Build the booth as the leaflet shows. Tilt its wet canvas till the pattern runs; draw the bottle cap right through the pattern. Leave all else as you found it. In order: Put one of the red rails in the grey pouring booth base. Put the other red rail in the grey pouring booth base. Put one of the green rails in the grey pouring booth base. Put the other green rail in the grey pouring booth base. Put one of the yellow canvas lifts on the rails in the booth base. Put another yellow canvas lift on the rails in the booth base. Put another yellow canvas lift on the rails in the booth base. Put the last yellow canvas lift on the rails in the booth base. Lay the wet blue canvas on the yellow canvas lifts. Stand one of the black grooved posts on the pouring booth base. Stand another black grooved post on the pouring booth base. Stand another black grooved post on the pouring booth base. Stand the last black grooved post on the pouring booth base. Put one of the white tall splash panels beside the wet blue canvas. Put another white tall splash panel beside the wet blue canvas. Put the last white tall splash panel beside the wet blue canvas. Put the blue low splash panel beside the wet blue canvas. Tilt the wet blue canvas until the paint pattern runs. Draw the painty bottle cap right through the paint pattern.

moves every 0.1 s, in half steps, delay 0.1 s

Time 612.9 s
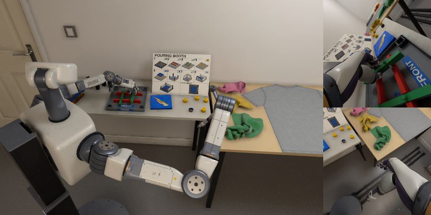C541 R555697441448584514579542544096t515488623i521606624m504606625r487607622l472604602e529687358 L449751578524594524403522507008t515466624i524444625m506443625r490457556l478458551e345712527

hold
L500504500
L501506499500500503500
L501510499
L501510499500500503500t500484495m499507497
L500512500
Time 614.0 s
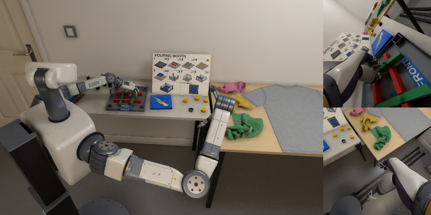C541 R555697441448584514579542544096t515488623i521606624m504606625r487607622l472604602e529687358 L449756578522595524402521507008t514466624i524444625m506443625r490457556l478458551e346713527

L500510500
L500510500
L500512500
L500510500
L500508500
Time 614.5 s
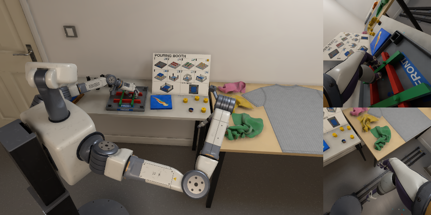C541 R555697441448584514579542544096t515488623i521606624m504606625r487607622l472604602e529687358 L449759578522595524402521507007t514466624i524444625m506443625r490457556l478458551e347714526

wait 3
Lt500492498i499504499m500503499
Lt500499500i500500501m500501500
L500502500t500502500i500498500m500498500
L500496500t500504500i500496500m500496500
L500472500t500506499i500493499m500493499r500501502l500501501
L500446500t501505500i500493500m500494500r500503503l500501504
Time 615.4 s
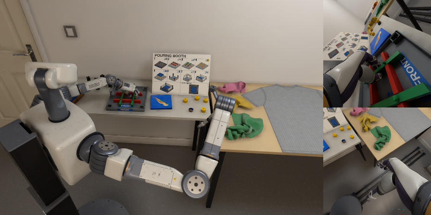C541 R555697441448584514579542544096t515488623i521606624m504606625r487607622l472604602e529687358 L449758578522595524402520507014t514469624i524441625m506440625r490457556l478458551e347714526

L500430500t501502500i500496500r500502506l500501503
L499434501r500501504l501501505
L500458500t500499500m501500500l500500503e495478509
L500486500r500500502l500500503
Lr500500502l500500502
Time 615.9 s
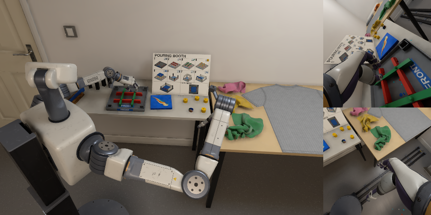C541 R555697441448584514579542544096t515488623i521606624m504606625r487607622l472604602e529687358 L449744578522595524402520507022t515472624i524436625m506435625r490459562l478460557e345709529

Lr500500502
L500500500r500500502
Lr500500502l501500501 B501498501
Lr500500502 B504493502
Ll501501501 B510487504
B515480506
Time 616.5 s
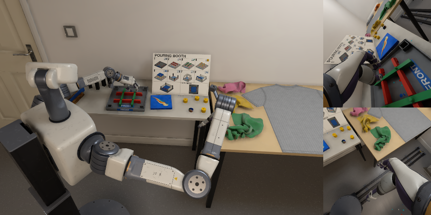C541 R556697441448584514579542545096t515488623i521606624m504606625r487607622l472604602e530687358 L450744578522595524402521507022t515472624i524436625m507435625r490460565l479460559e346708528

B520472508
B525466510
B528460512
B531455513
B534451514
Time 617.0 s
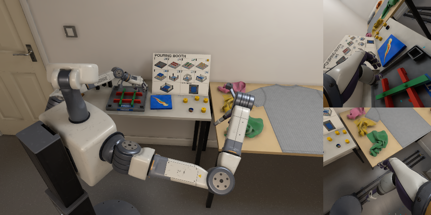C541 R576697445447584512577542548096t515488623i521606624m504606625r487607622l472604602e550687361 L465744578521595525402521503022t515472624i524436625m507435625r490460566l479461560e361708525

B535446516
B536443517
B538442517
B538440517
B536439517
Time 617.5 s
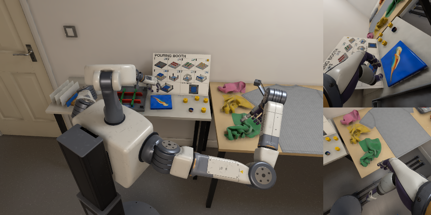C541 R609697452447584508574542552096t515488623i521606624m504606625r487607622l472604602e587687367 L490744578519595526402521498022t515472624i524436625m507435625r490460566l479461560e389708520

B534440517
B533442516
B531444515
B528448514
B525451514
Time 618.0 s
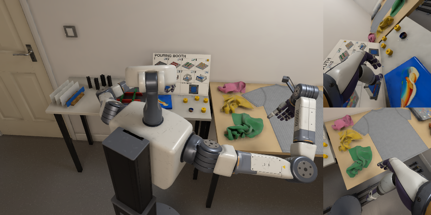C541 R639697458446584505571542556096t515488623i521606624m504606625r487607622l472604602e626687373 L513744577518595527402520492022t515472624i524436625m507435625r490460566l479461560e418708513

B521457512
B518463510
B515470508
B511477506
B507485504
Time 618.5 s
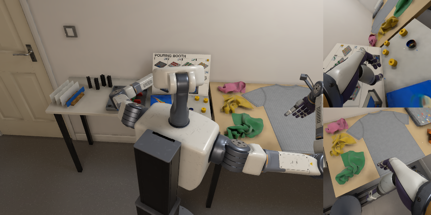C541 R663697463446584503569542559096t515488623i521606624m504606625r487607622l472604602e651687377 L531744576516595528403520488022t515472624i524436625m507435625r490460566l479461560e438708508

B503493502
hold
hold
hold
hold
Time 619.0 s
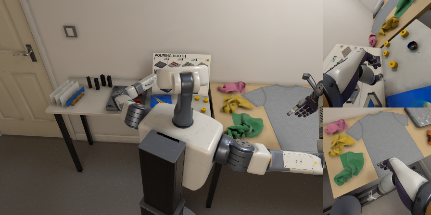C541 R664697464446584503568542560096t515488623i521606624m504606625r487607622l472604602e656687377 L533744576516595528403521487022t515472624i524436625m507435625r490460566l479461560e442708507

hold
hold
hold
hold
hold
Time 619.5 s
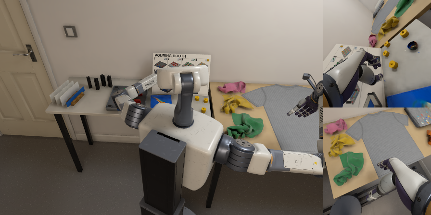C541 R665697464446584503568542560096t515488623i521606624m504606625r487607622l472604602e656687377 L533744576516595528403521487022t515472624i524436625m507435625r490460566l479461560e442708507

L509504503489500506500t500502500i500497500m500498500
L520508505478498512500t500514500i500485500m500486500
L529510508471498517500t500516500i500484500m500484500
L529512508469498518500
L524518506472498515500
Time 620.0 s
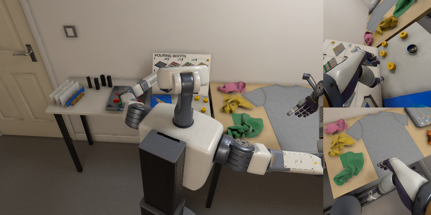C541 R665697464446584503568542560096t515488623i521606624m504606625r487607622l472604602e656687377 L537746577507599513402509484048t515484624i524422625m507421625r490460566l479461560e450707511

L519524504478498512500
L509518503488498507500
hold
L499500501
hold
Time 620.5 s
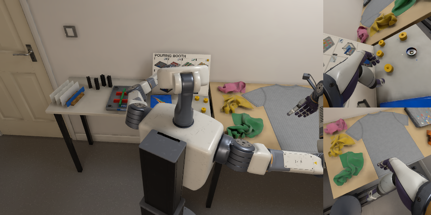C541 R665697464446584503568542560096t515488623i521606624m504606625r487607622l472604602e656687377 L540750577500600499402500482054t515488624i524419625m507419625r490460566l479461560e462705514

hold
L509512487t500493500i500505500m500505500
L518524475
L519534474i500505500m500505500
L513538480t500496500i500505500m500505500
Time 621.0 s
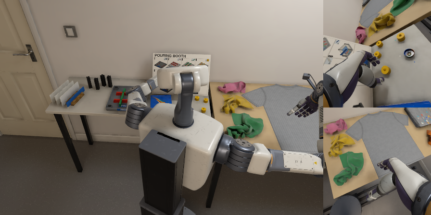C541 R665697464446584503568542560096t515488623i521606624m504606625r487607622l472604602e656687377 L542753574500600500402500482044t515482624i524423625m507423625r490460566l479461560e462707514

L508540488t500496500i500505500m500505500
L503536494i500505500m500505500
L500522500t500496500i500505500m500505500
Lt500496500i500505500m500505500
Lt500496500i500505500m500505500
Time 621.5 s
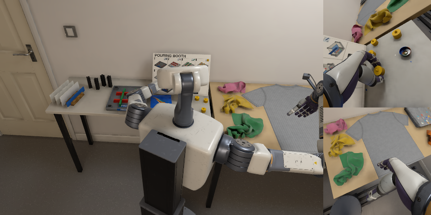C541 R665697464446584503568542560096t515488623i521606624m504606625r487607622l472604602e656687377 L543761572500600500402500482033t515478624i524430625m507429625r490460566l479461560e462711512

Lt500496500i500505500m500505500
Lt500501500i499500500m500505500
Lt500498500i499501500m500501500
Lt501492498i499504499m499502499l500500499
Lt501486497i500506498m499503498r500500497l500500497
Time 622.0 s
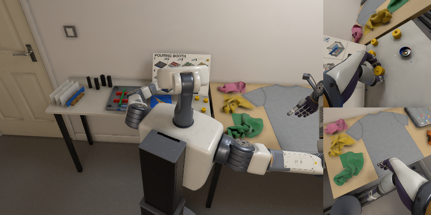C541 R665697464446584503568542560096t515488623i521606624m504606625r487607622l472604602e656687377 L543761572500600500402500482028t515477625i523433626m507435626r490460566l479461560e462711512

Lt501488497m500504498l501500497
Li499507498m500505498r500500497
Lr500500497l501499497
L490486499500496500500t501490498
L474464498500488500500r500500497
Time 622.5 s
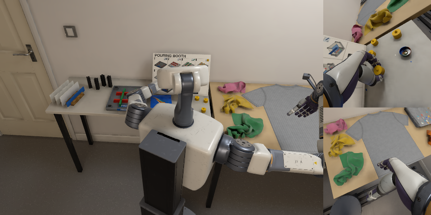C541 R665697464446584503568542560096t515488623i521606624m504606625r487607622l472604602e656687377 L543761572500600500402500482025t515474624i524434625m506435625r490460561l479460555e462711512

L446458496500474500500r500500497l500500498
L416470496500460500500e403482481
L401484495500452500500t501489498r500499497l500500498e393480471
L395486495501450499500t501487497i499507498l500499498
L396488494500450500500t501485496i499508498m500506498
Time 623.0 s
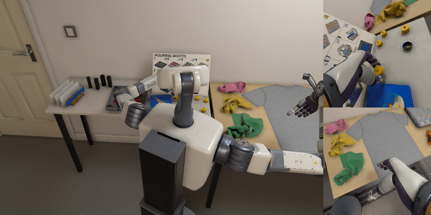C541 R665697464446584503568542560096t515488623i521606624m504606625r487607622l472604602e656687377 L524754571500600500412500453025t515475624i524434625m506435625r490459558l479460552e443707509

L396488494500450500500r499499499
L399488493499452499500l500499499
L398488495499450499500i499509498r499498499
L395488495500450500500
L395488495500450500500
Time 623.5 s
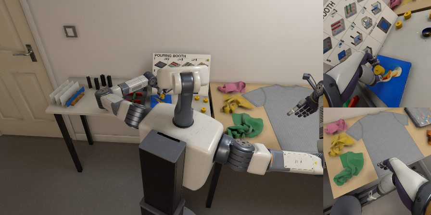C541 R665697464446584503568542560096t515488623i521606624m504606625r487607622l472604602e656687377 L498750570500600500441501419024t515474624i524434625m506435625r490458556l478458551e421700498

L396488494500450500500t501488497i499508498m500505498
L396488494500450500500t501491498i499507498
L398488495500450500500
L395490495499450499500m500504499
L396490494499450499500t502489498i499506499
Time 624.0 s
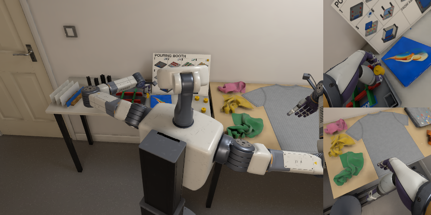C541 R665697464446584503568542560096t515488623i521606624m504606625r487607622l472604602e656687377 L470747569500600501483501402024t514474624i524435625m507436625r490457556l478458551e407688487

L396488494499450501500
L414498496499456501500
L438516496500468500500
L466524498500484500500
hold
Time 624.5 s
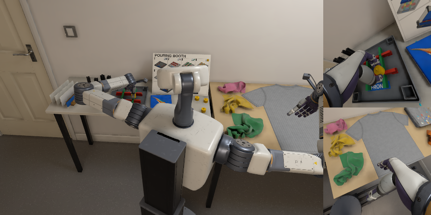C541 R665697464446584503568542560096t515488623i521606624m504606625r487607622l472604602e656687377 L449748567501600501519501402025t515474624i524434626m507435625r490457556l478458551e401678481

hold
hold
L500500500i498507498
L500506500
L501510501
L503512500500498500500
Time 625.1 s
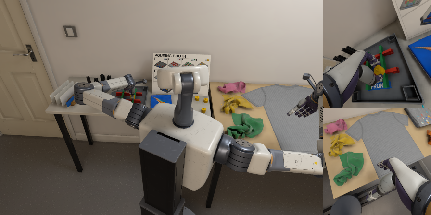C541 R665697464446584503568542560096t515488623i521606624m504606625r487607622l472604602e656687377 L448749568500600501520501402025t515474624i523434626m507435625r490457556l478458551e401678481

L500512500
L500512500
L500512500
L501512499
L501512499
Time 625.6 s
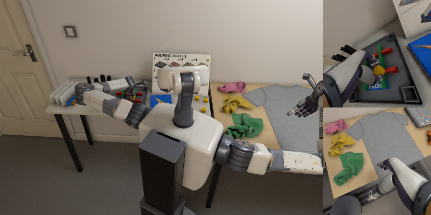C541 R665697464446584503568542560096t515488623i521606624m504606625r487607622l472604602e656687377 L448753568500600501521501402025t515474624i523434626m507435625r490457556l478458551e402679481

hold
L500502500
hold
hold
Lt500495499i500503499m500502499
L500498500t500499500i500500501m500501500
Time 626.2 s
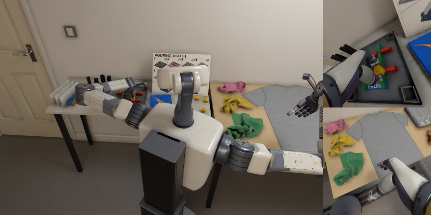C541 R665697464446584503568542560096t515488623i521606624m504606625r487607622l472604602e656687377 L448754568500600501521501402024t515474624i523434626m507436625r490457556l478458551e402680482

Lt500502500i500498500m500498500
L501492501t500504500i500496500m500496500
L504464501t500510500i500489499m500487500r500501502l500501501
L511434500500502500500t500514500i500486500m500484500r501503503l500502505
L535422503t500509500m500488500r500502506l500501504
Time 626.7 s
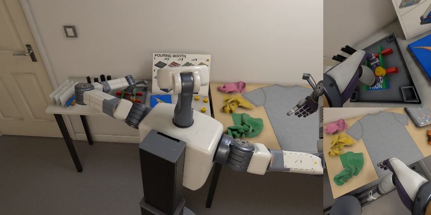C541 R665697464446584503568542560096t515488623i521606624m504606625r487607622l472604602e656687377 L449749568500600501521501402040t515481625i524426626m507427625r490458557l478459551e402679481

L562430506499504501500i500495500r500501504l501502504
L588458508499508501500m500499500l501501504
L602482511500508500500r500500502l501501504e546558551
L608498511499508499500r500500502e554556556
L609500509500508500500r500500502e564556557
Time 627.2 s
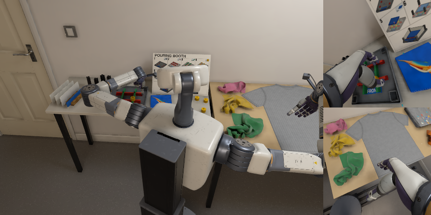C541 R665697464446584503568542560096t515488623i521606624m504606625r487607622l472604602e656687377 L468736569500600501515501401055t515488624i524418626m507418625r490460562l479461558e407686488

L609502509500508500500r500500502l500500501
L608500511500508500500r500500502
L608502511500508500500r500500502
L608502511500508500500
L609502509500510500500
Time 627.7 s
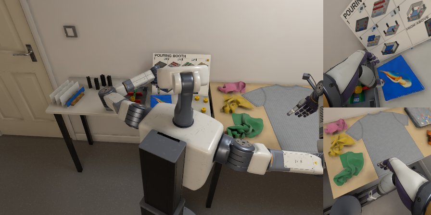C541 R665697464446584503568542560096t515488623i521606624m504606625r487607622l472604602e656687377 L497737572500600500508500400055t515488624i524418626m507418625r490460565l478461559e426700502

L609500509500510500500
L609500509500508500500e589512537
L608500511500508500500
L606500509500508500500
L606500509500508500500
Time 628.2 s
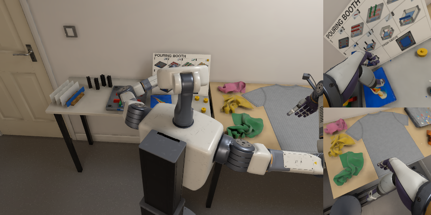C541 R665697464446584503568542560096t515488623i521606624m504606625r487607622l472604602e656687378 L525737574500600499500499400055t515488624i524418626m507418625r490460566l478461559e449705511

L606502509500508500500
L606504509500508500500
L601520509501508499500
L589542507501506499500
L558564505e551512493
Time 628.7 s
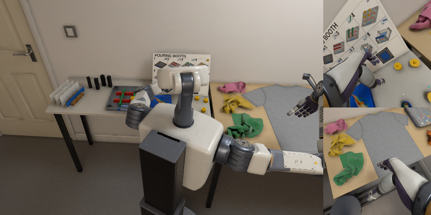C541 R665697464446584503568542560096t515488623i521606624m504606625r487607622l472604602e656687378 L552739576500600499493499400055t515488624i524418626m507418625r490460566l478461559e475706515

L528570502500502500500
L506548503
L500520500
hold
hold
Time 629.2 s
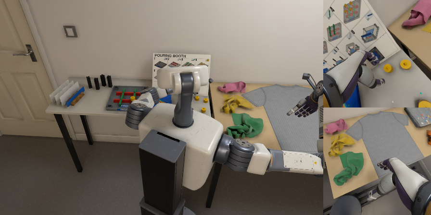C541 R665697464446584503568542560096t515488623i521606624m504606625r487607622l472604602e656687378 L558751576500600499492499400055t515488625i524418626m507418625r490460566l478461559e482709513

hold
L519518506503500500500t500495500i500505500m500505500
L537536513
L534550510t500495500i500505500m500505500
L517550505t500496500i500506500m500505500
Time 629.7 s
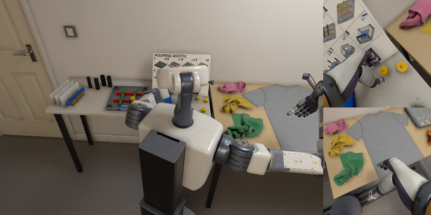C541 R665697464446584503568542560096t515488623i521606624m504606625r487607622l472604602e656687377 L563755578500600500492500400047t515484625i524423626m507423625r490460566l478461559e487709512

L501534501t500496500i500506500m500505500
L499512501t500496500i500506500m500505500
Lt500496500i500506500m500505500
Lt500496500i500506500m500505500
Lt500495500i500506500m500505500
